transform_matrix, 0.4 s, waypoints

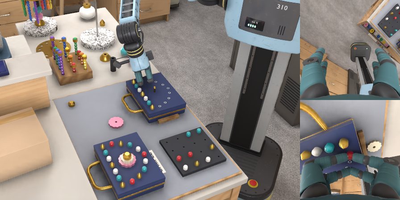R 358 -345 54, -16 27 -95, -85 -53 -1, 5, tips 18 -10 105, 19 11 105, -19 5 108, -19 -4 107. L 471 237 343, 0 0 -100, 0 -100 0, 112, tips 19 66 131, 19 -66 131, -19 -66 131, -19 66 131. Base. Camera 1408 129 920, -71 -31 -64, -42 90 3
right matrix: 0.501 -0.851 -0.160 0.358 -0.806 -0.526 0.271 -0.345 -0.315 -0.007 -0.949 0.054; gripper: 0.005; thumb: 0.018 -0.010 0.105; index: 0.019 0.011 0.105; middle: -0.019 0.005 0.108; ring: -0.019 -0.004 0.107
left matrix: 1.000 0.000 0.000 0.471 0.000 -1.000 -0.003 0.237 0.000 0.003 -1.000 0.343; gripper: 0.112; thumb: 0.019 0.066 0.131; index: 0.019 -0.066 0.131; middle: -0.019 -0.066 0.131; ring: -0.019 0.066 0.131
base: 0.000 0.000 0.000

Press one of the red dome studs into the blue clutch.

right matrix: 0.495 -0.850 -0.182 0.359 -0.799 -0.527 0.291 -0.345 -0.343 0.002 -0.939 0.074; gripper: 0.014; thumb: 0.018 -0.015 0.105; index: 0.019 0.016 0.105; middle: -0.019 0.010 0.108; ring: -0.019 -0.009 0.108
left matrix: 1.000 0.000 -0.003 0.475 0.000 -1.000 -0.001 0.233 -0.003 0.001 -1.000 0.343
